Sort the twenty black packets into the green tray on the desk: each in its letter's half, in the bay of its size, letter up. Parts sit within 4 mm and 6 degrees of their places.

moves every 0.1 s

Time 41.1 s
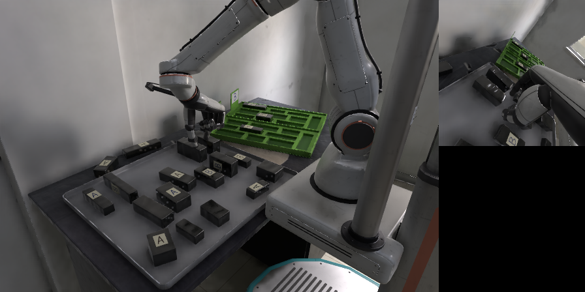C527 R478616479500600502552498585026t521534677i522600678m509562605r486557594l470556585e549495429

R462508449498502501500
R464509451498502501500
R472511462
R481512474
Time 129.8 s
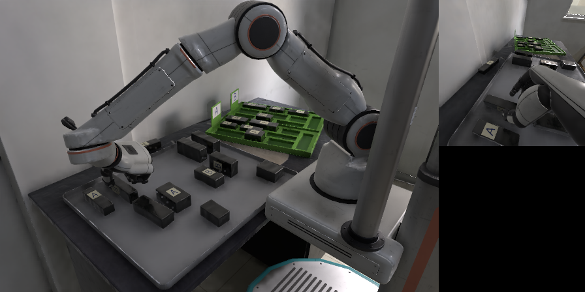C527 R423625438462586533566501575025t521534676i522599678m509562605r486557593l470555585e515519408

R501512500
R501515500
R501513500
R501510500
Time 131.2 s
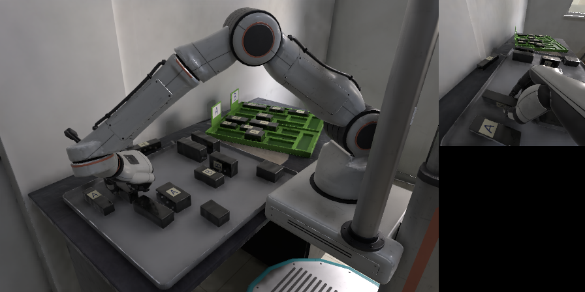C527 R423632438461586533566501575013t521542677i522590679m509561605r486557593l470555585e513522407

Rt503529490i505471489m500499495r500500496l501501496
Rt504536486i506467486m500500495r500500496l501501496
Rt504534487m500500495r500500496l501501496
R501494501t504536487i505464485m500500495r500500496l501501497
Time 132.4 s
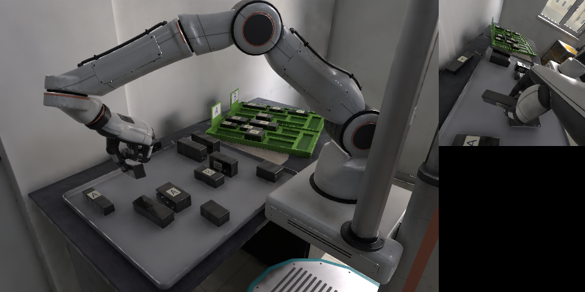C527 R437610434491599511585502553010t521544676i522588678m510563590r486559581l469559573e516517416

R557470489480517489500
R558471490479517490500m499501499r500501499
R559472491478517490500
R559480499478517491500
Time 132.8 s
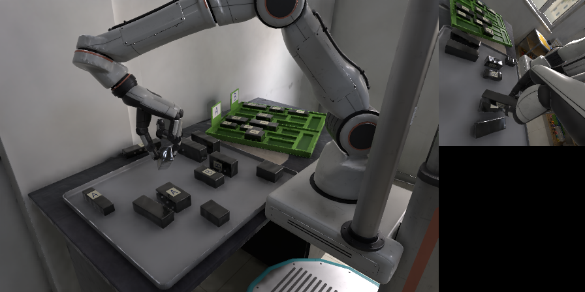C527 R462598429503598481595503530011t522544676i522588678m509564589r486561580l469559572e529505423

R559491509478517493500
R559504521477516494500
R560514531476516495500
R558520536477516497500
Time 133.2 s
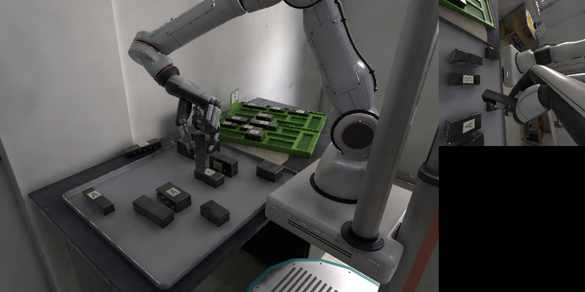C527 R486598435500586450600503505011t522544676i522588678m509564589r486561580l469559572e543497434

R557521536478516499500
R555521534479516500500
R554524532480515501500
R544526526481514502500
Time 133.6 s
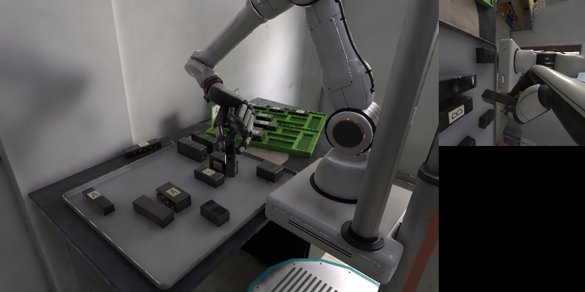C527 R508606448484565426598502480011t522544676i522588678m509564589r486561580l469559572e550498447

R531528517484512503500
R517524509490508502500
R508517503495504501500
R502509500
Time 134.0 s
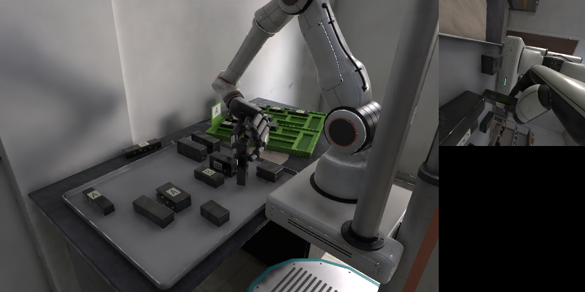C527 R516616453471550418594501467011t522544676i522588678m509564589r486561580l469559572e549504460

hold
hold
hold
R501500500
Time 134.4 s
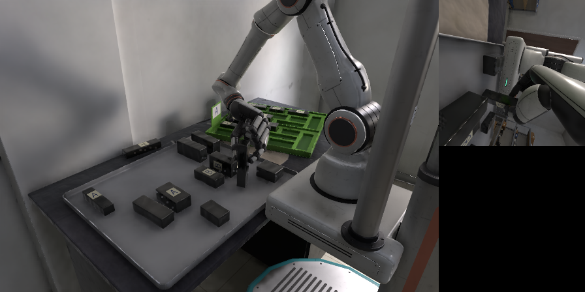C527 R516616453471550419594501467011t522544676i522588678m509564589r486561580l469559572e548504460

R501502500
R501504500
R501505499
R501504499
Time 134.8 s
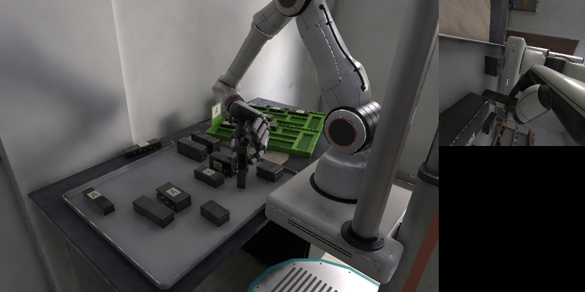C527 R516618453471550419594501467011t522544676i522588678m509564589r486561580l469559572e548505461

R501502500500500499500
R501499500500500500500
hold
hold
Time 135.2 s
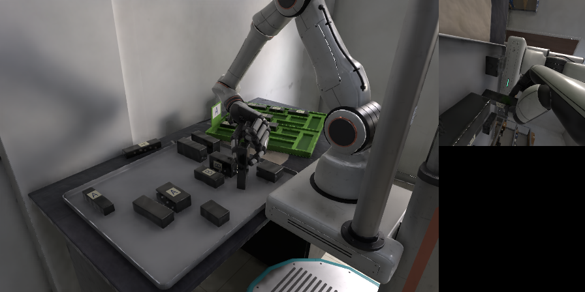C527 R516619453471550419594501467011t522544676i522588678m509564589r486561580l469559572e548505461

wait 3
R501499501t503533488i505468488
Rt501515496i502485496
Rt500499500i501500500
R501499500i500501500
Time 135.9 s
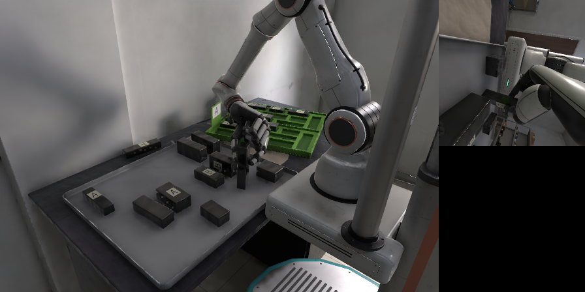C527 R516618453471550419594501467013t522543676i522589678m509564589r486561580l469559572e548505461

R501498501t500498500i500501500
R501498502t500499500i500501500
R502497504t500497500i500503500
R503494507501500499500t500492500i500508500m500498507r500499502l501498505
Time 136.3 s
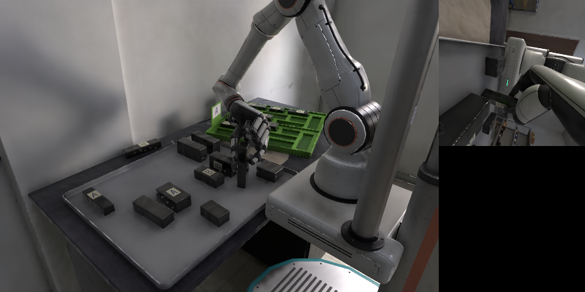C527 R516618454471550419594501467016t522541676i522592678m509564589r486561580l469559572e548505462

R505489512503499499500t500494500m500499506r500497509l500498504
R505483515505497498500i499504500m500498511r500498506l501497508
R501478512510493497500m500500506r500499504l500499505
R497476504516489495500m500501506r500500503l500500504
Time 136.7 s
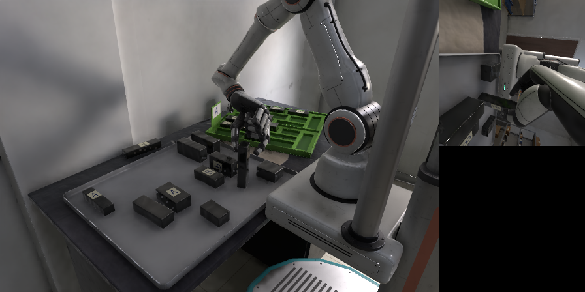C527 R518612460476558422596501471024t522535676i521599678m509562599r486558587l469556580e551502458

R493473497521486495500m500500503l501500502
R491473494523484496500m500500503r500500503l501500502
R490475493522482497500m500500503r500500503l501500502
R490476493521480498500m500500503r500500503l500500502
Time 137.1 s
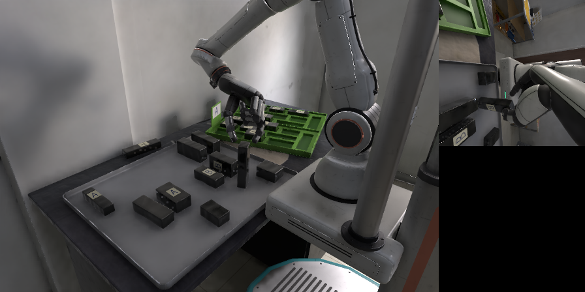C527 R515601460496582443600501495025t522535676i521599678m509562603r486558590l470556583e556494441

R490479493519479500500m500500503r500500503
R490482493516477502500r500499502l501499501
R489487493512475502500l501499501
R489491494507473502500
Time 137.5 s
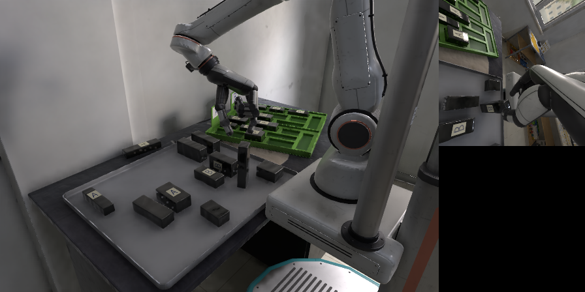C527 R511594458510594466596500529025t522535676i521599678m509562605r486557593l470555584e561491430

R488498495500473500500
R487503496495473497500
R487510497491475494500
R488514498489477491500
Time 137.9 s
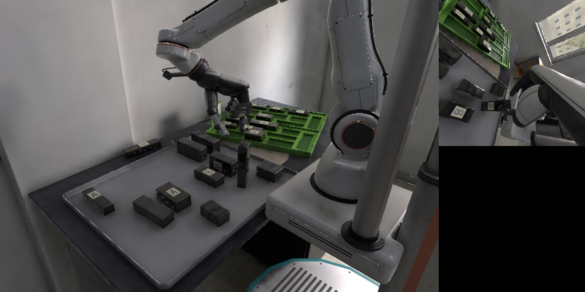C527 R506595456527591469577499564025t522535676i521599678m509562605r486557594l470555585e557492428

R488517498487479488500
R488520498486481485500
R489523498486482482500
R490524498488484481500
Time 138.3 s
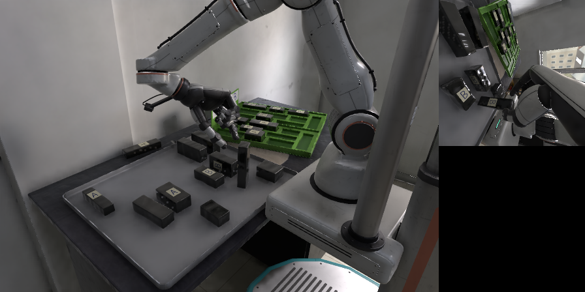C527 R502603455558574465553499585025t522535676i521599678m509562605r486557594l470555585e538500431

R492525497489485481500
R494526496490487481500
R499526496493491485500
R504524496496494490500
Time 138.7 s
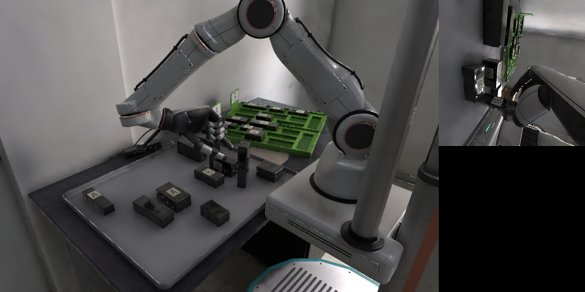C527 R500613454582549470535499594025t522535676i521599678m509562605r486557594l470555585e519514431

R507518497498497495500
R507510498
R505504499500500501500
hold
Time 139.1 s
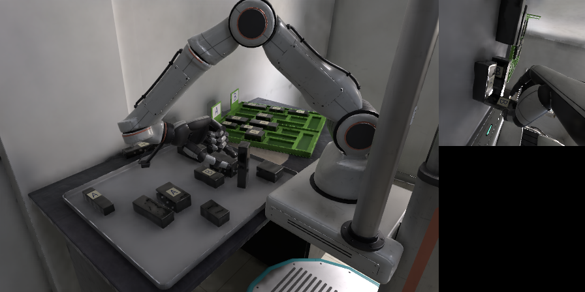C527 R503618453585544471532499595025t522535676i521599678m509562605r486557594l470555585e516517430

hold
R504499502500501501500t500497500i500503500
R507500504t500494500i500505500
R508502503
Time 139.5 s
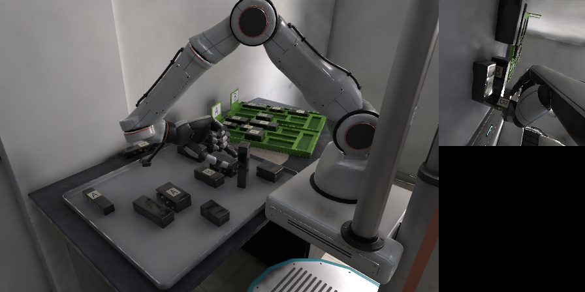C527 R504618454585544471533499594029t522532676i521601678m509562605r486557594l470555585e517516431

R509503499
R513505496500500501500t500499500
R515506495
R514505496
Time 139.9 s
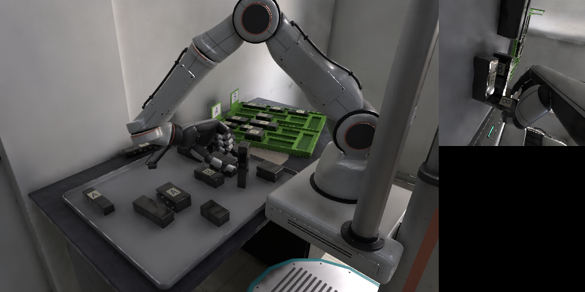C527 R509621453584545470533500594033t522529676i521604678m509562606r486557594l470555585e518515430

R509503497500500500500
R505501498
hold
hold
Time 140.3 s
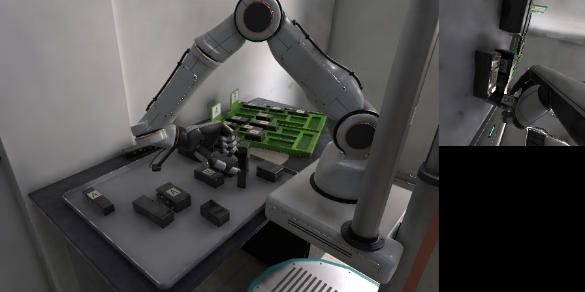C527 R511622452584545470533500594033t522529676i521604678m509562606r486557594l470555585e519514430

hold
Rt500505500i500494500
Rt500511500i500488500
Rt500511500i500488500
Rt500504500i500495499
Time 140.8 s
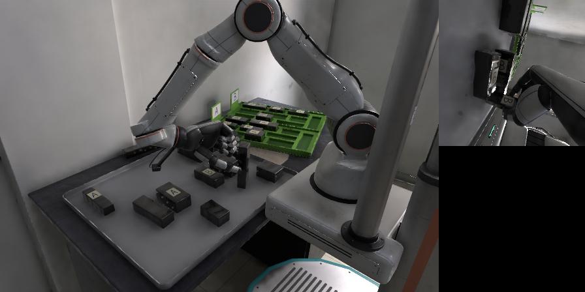C527 R511622452584545470533500594021t521537677i521595679m509562605r486557594l470555585e519514430

Rt501513497i502486496m500500497r500501497l500501497
Rt502527491i504473490m500499495r500500496l501500496
Rt503536488i505466487r500500496l501501496
Rt503534488m500500495r500500496l501501496
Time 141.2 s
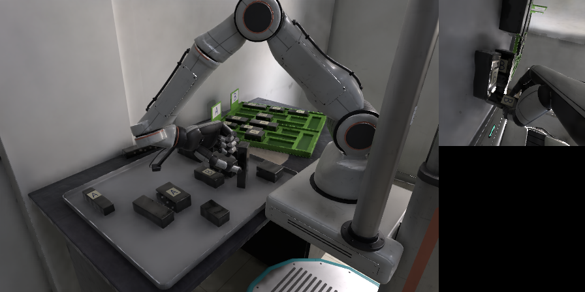C527 R511622452584545470533500594018t522539676i521593677m509561601r486557589l470556581e519514430

R501497501t503536488i506465487m500500495r500500496l501501496
R501493501r500501496
R502486501m500500496r500501496l500501497
R503477502m500500496r499501496l500501497
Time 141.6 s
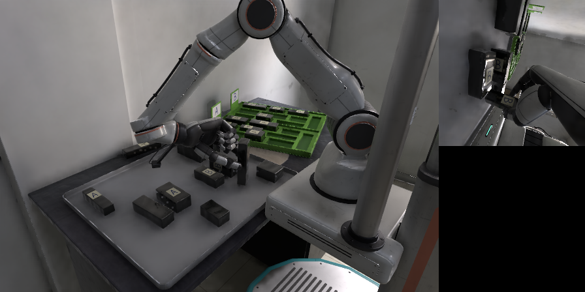C527 R511618452584545470533500594018t522539676i521593677m509562595r486558584l470557576e520513430

R507472508502502502500
R515472518506505504500m500500496r499501497l500501497
R526476531510508506500
R536481543513511508500m500501497r500502498l500501498
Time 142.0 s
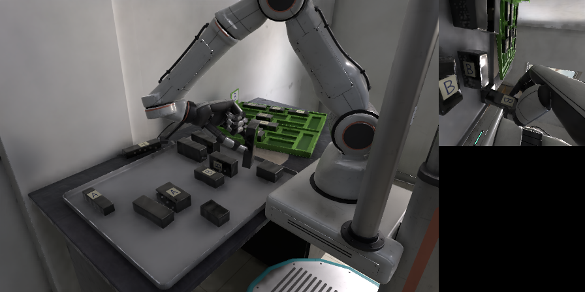C527 R518608462577555468542493590018t522539676i521593677m510562591r486559581l469559573e531504432

R542486550515513510500
R544489551517513510500m500502499r500502499
R545490551519514509500
R544492551519514509500
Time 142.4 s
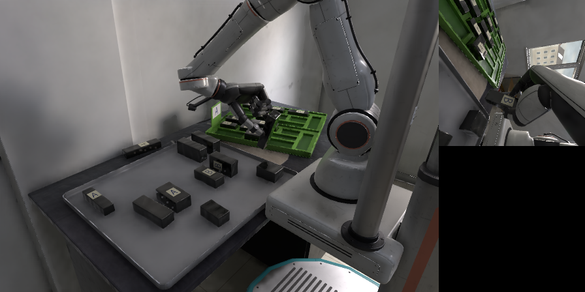C527 R536604485559574469563481575019t522539676i521593677m510564589r486560580l469559572e549496438

R544495552519514509500
R544497551520515509500
R545499552521516509500
R545500551521516508500
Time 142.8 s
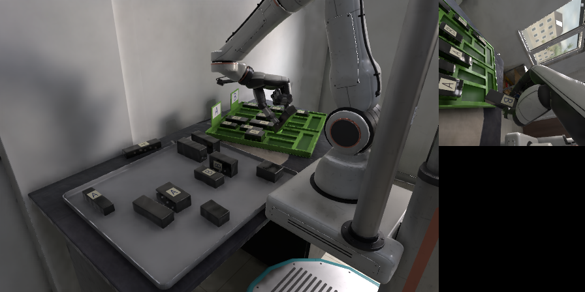C527 R554604507540589479582475551019t522539676i521593677m510564589r486560580l469559572e561492440

R544502550520516507500
R543504550521517507500
R543506549521518507500
R543508549522518507500
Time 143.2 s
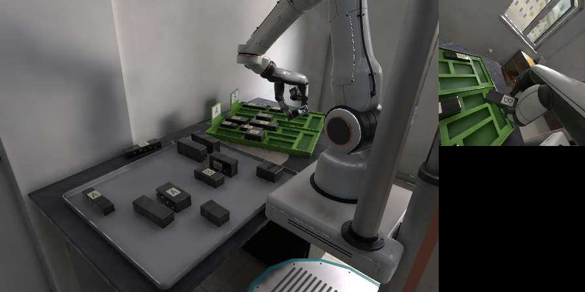C527 R572607530525597497595476519019t522539676i521593677m510564589r486560580l469559572e567493446

R543511549522518507500
R542512549522519507500
R541514548521520506500
R540515548521520505500
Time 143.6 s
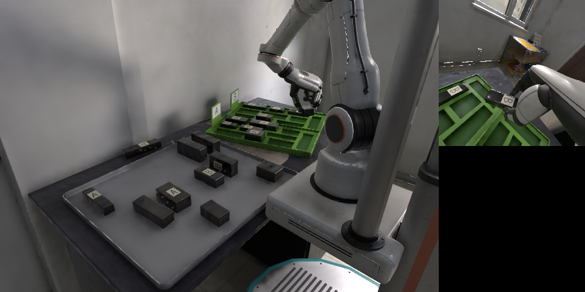C527 R590612552517596520598486484019t521539676i521593677m510564589r486560580l469559572e570496457

R539519546521519505500
R534521541519517505500
R526524532515513503500
R516525520510508501500
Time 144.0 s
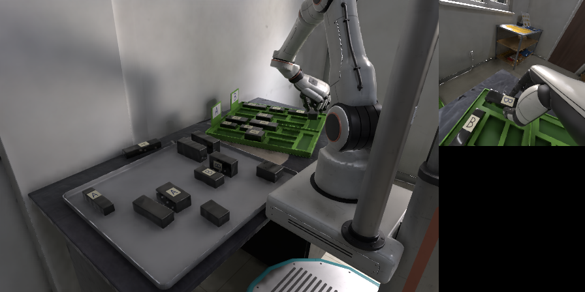C527 R603622569518591538592499461019t521539676i521593677m510564589r486560580l469559572e573503471

R508522510506505501500
R502515503
R500508500
hold
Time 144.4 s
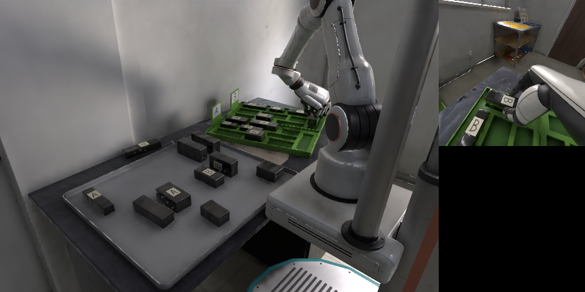C527 R604628571518589541591501458019t521539676i521593677m510564589r486560580l469559572e573507476

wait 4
R499499499
hold
R499499499
hold
hold
R500500499
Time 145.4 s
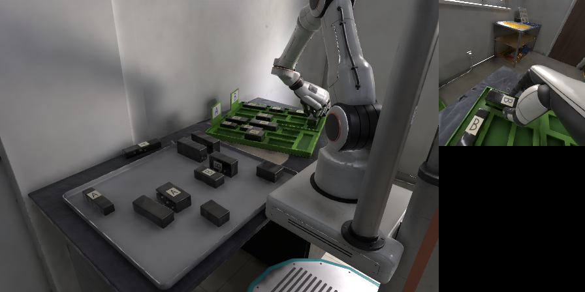C527 R604628571518589541591501458019t521539676i521593677m510564589r486560580l469559572e573507476

R500501498501499500500
R501503498501499501500
R501504498
R501505499
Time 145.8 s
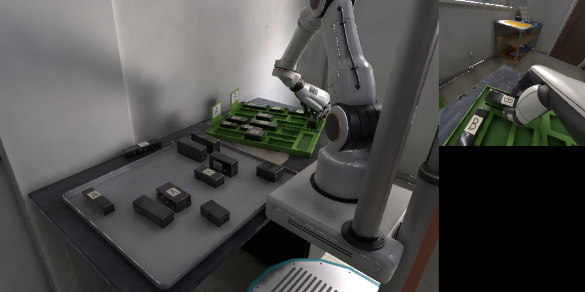C527 R604630571517589542591502459019t521539676i521593677m510564589r486560580l469559572e573507476

R500505499t502537487r499501499
R500504499
R500504499501500500500
R500504499
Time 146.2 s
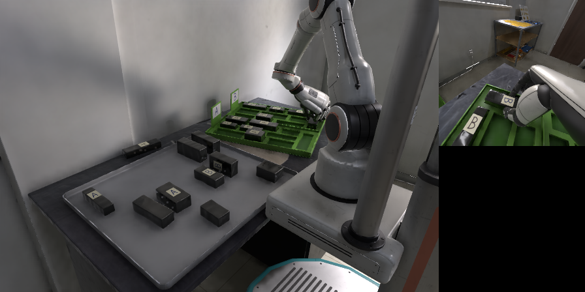C527 R604632571517589542591502459019t520539676i521593677m510564589r485561579l469559572e573508477

R500503499
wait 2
Rt504534489i506468489
R499499500t502517496i503484496
R498499500t500499500i499500500
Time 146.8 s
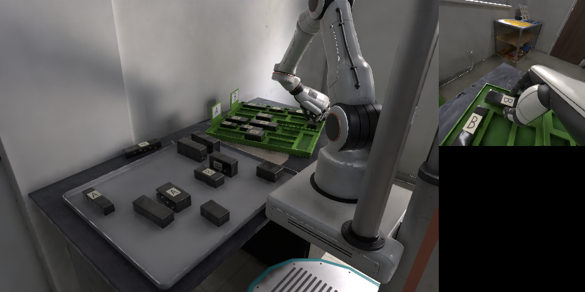C527 R604633571517589542591502458019t521539676i522594678m510564589r485561579l469559572e573508478

R498499500i499501500
Rt499499500i499501500
R500495499t499499500i500501500
R500490499500498500500t499497500i500502500
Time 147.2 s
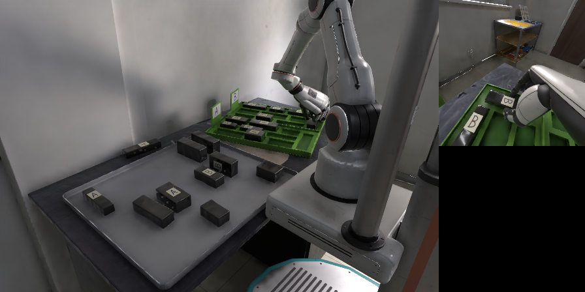C527 R604632571517589542591502459023t520536676i521597678m510564589r485561579l469559572e572508478

R498481497500495500500i500502499
R494475494500493500500
R482475488499489501500t501499500i500501500m500499506r500498505l501498504
R469482480499487500500i500501501m499499508l500498504
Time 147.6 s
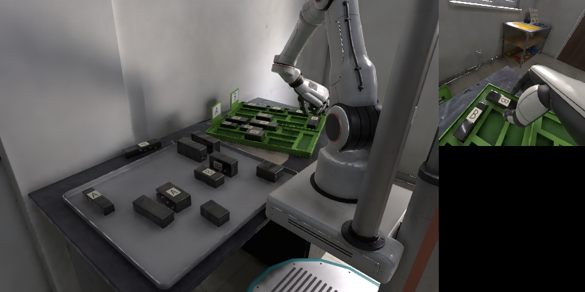C527 R598622568511589543596502472026t520534676i521598677m510563593r485560582l469558574e573502469

R457489473499486500500m499499508r500497509l501497508
R449494469499486500500r500499506l500499505
R444496466499485500500m500500503r500500505l501500505
R444497466499485500500m500500503r500500503l501500502
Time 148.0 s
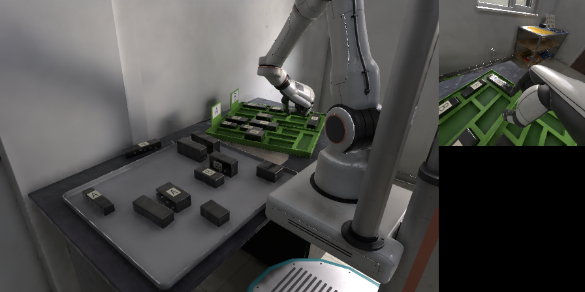C527 R575620554503590544600501493026t521534676i521600678m509562599r485558590l469556581e569495455

R443497466498485501500i501500500m500500503r500500503l501500502
R444497466498485501500m500500503r500500503l500500502
R444497467498485501500m500500503r500500502l500500502
R444497467498485501500m500500503r500499502
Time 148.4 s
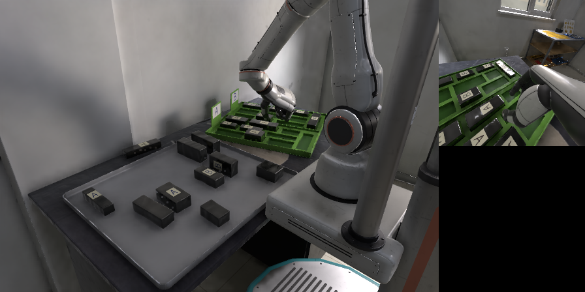C527 R550619540494590543599500515026t521534676i522600678m509562602r486558593l469556584e566492444

R444497467498485501500i499499500m500500503l501499501
R444497467498485501500m500500503
R444497467498484501500
R443497468498484501500
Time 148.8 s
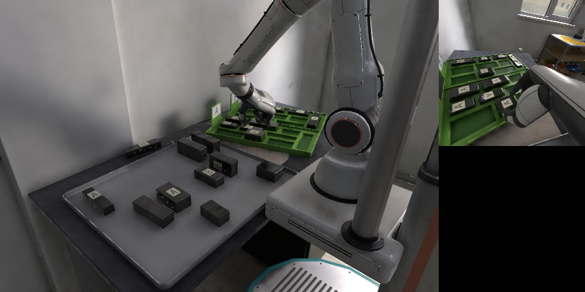C527 R525617525485591539593499536026t521534676i521600678m509561605r486557594l470555584e564491437

R443497468498485501500
R443497468498485501500
R442497467498484500500
R443497468498484500500
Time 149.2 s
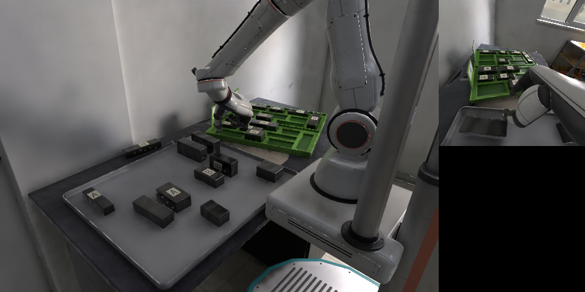C527 R500616510479592534583498556026t521534676i521600678m509561605r486557594l470555584e559492433

R444498469498485501500
R445498469498485501500
R452501473498486501500
R463505479498488501500
